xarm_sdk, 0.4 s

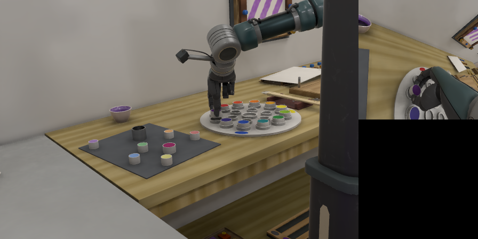R 472 -78 44, 0 1 -100, 91 -42 -1, 23, tips 16 29 124, 25 67 125, 6 67 125, -10 43 56, -22 42 51. Base. Camera -470 439 372, 87 -37 -31, -41 -91 -7
arm.set_servo_cartesian([472.2, -78.5, 43.6, -179.7, -0.6, 65.4])
arm.set_gripper_position(207)
arm.move_thumb(16.2, 28.8, 124.0)
arm.move_index(24.5, 67.5, 124.9)
arm.move_middle(6.4, 66.9, 124.8)
arm.move_ring(-10.0, 43.1, 55.8)
arm.move_little(-21.7, 41.6, 51.0)
base.move(0.0, 0.0, 0.0)

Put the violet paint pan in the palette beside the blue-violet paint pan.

arm.set_servo_cartesian([469.8, -78.4, 29.9, -179.6, -0.6, 65.4])
arm.set_gripper_position(78)
arm.move_thumb(16.2, 33.8, 123.0)
arm.move_index(23.5, 64.5, 123.9)
arm.move_middle(6.4, 63.9, 123.8)
arm.move_ring(-10.1, 43.4, 55.5)
arm.move_little(-21.0, 40.7, 51.8)
base.move(0.1, -0.1, 0.0)
